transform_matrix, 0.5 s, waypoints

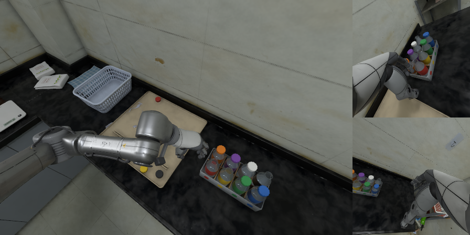R 631 -151 1206, 0 0 -100, 100 0 0, 104, tips 9 -10 133, 25 112 135, 7 113 135, -11 113 131. L 623 244 913, 2 -2 -100, -90 44 -2, 50, tips 13 -18 134, 25 -84 135, 6 -84 135, -11 -44 71. Base. Camera 451 71 1470, 33 50 -80, 81 -58 -3
right matrix: -0.001 1.000 -0.003 0.631 1.000 0.001 0.000 -0.151 0.000 -0.003 -1.000 1.206; gripper: 0.104; thumb: 0.009 -0.010 0.133; index: 0.025 0.112 0.135; middle: 0.007 0.113 0.135; ring: -0.011 0.113 0.131
left matrix: -0.438 -0.899 0.018 0.623 -0.899 0.438 -0.017 0.244 0.008 -0.023 -1.000 0.913; gripper: 0.050; thumb: 0.013 -0.018 0.134; index: 0.025 -0.084 0.135; middle: 0.006 -0.084 0.135; ring: -0.011 -0.044 0.071
base: 0.000 0.000 0.000

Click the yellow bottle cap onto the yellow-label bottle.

right matrix: -0.001 1.000 -0.002 0.631 1.000 0.001 0.000 -0.150 0.000 -0.002 -1.000 1.207
left matrix: -0.792 -0.611 -0.001 0.470 -0.611 0.792 0.002 0.356 0.000 0.002 -1.000 0.840; thumb: 0.013 -0.017 0.134
